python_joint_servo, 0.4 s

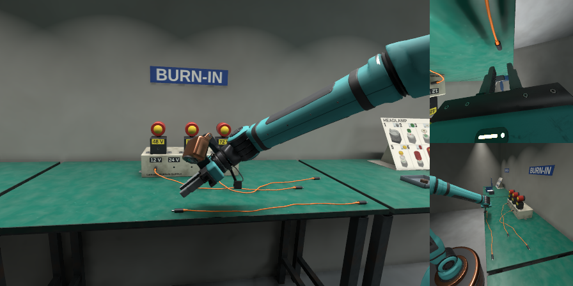R joints -43 -10 128 62 46 -95, 369 475 869, -10 77 -63, -99 -13 0, 25. Camera -256 401 1132, 98 -2 -19, -1 -100 3
arm.servo_j([-0.742, -0.173, 2.242, 1.082, 0.801, -1.650])
arm.gripper.move(0.025)

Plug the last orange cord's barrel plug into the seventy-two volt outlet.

arm.servo_j([-0.741, -0.168, 2.241, 1.077, 0.815, -1.654])
